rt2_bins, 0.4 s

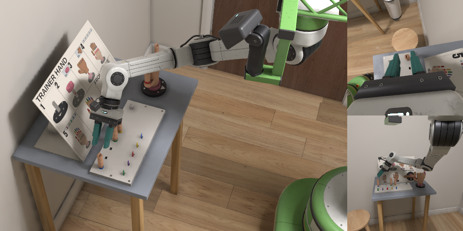R 889 224 136, 8 64 -77, 99 -13 -1, 30. Base. Camera 461 1322 1641, 11 -64 -76, -98 -20 3

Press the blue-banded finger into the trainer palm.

0 130 139 96 128 128 128 174 128 128 128
